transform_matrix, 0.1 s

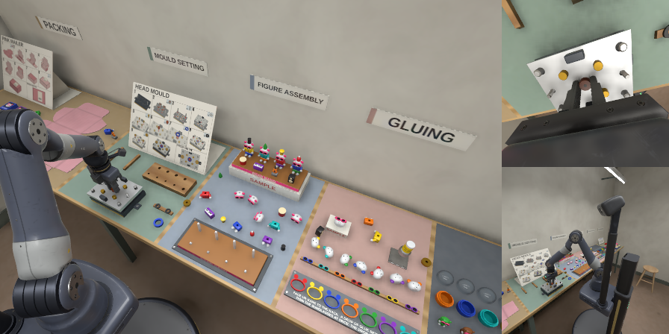R 433 245 865, 0 1 -100, -3 -100 -1, 21. Base. Camera 48 -525 1736, 61 29 -74, 43 -90 0
matrix: 1.000 -0.030 0.001 0.433 -0.030 -0.999 0.011 0.245 0.001 -0.011 -1.000 0.865; gripper: 0.021
base: 0.000 0.000 0.000

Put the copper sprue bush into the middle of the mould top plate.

matrix: 1.000 -0.030 -0.006 0.432 -0.030 -1.000 0.005 0.245 -0.006 -0.005 -1.000 0.862; gripper: 0.031
